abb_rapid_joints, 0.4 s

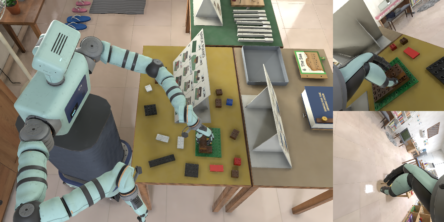R joints 100 84 -89 117 95 -105 120, 514 -348 963, -11 -18 -98, 84 -54 0, 13, tips 13 27 105, 17 52 105, 3 52 105. L joints 77 29 -58 68 61 -78 94, 685 61 850, 4 -20 -98, -98 -21 0, 27, tips 13 -19 105, 18 -59 105, 3 -59 105. Torso joints 196. Base. Camera 666 -496 2014, -15 49 -86, 96 29 0
T_ROB_R: MoveAbsJ [99.6,83.8,-88.7,117.2,95.0,-104.7,120.0], vmax, fine, tool0;
T_ROB_R: g_MoveTo 12.7;
T_ROB_R: Set_thumb [12.7,26.6,104.5];
T_ROB_R: Set_index [17.5,51.8,105.4];
T_ROB_R: Set_middle [3.4,52.0,104.9];
T_ROB_L: MoveAbsJ [77.1,29.3,-57.6,67.7,61.4,-77.7,94.1], vmax, fine, tool0;
T_ROB_L: g_MoveTo 27.1;
T_ROB_L: Set_thumb [13.0,-19.3,104.8];
T_ROB_L: Set_index [17.7,-58.7,105.3];
T_ROB_L: Set_middle [3.3,-59.2,105.2];
Set_torso [195.9];
Set_base [0.0,0.0,0.0];

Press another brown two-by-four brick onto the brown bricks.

T_ROB_R: g_MoveTo 13.1;
T_ROB_R: Set_thumb [12.6,26.8,104.6];
T_ROB_R: Set_index [17.4,52.0,105.5];
T_ROB_R: Set_middle [3.4,52.0,104.8];
T_ROB_L: MoveAbsJ [75.9,29.2,-57.9,67.0,60.0,-75.8,93.4], vmax, fine, tool0;
T_ROB_L: g_MoveTo 12.3;
T_ROB_L: Set_thumb [14.0,-31.3,102.4];
T_ROB_L: Set_index [17.8,-51.5,103.4];
T_ROB_L: Set_middle [3.5,-55.8,104.2];
Set_base [0.0,-0.2,0.0];
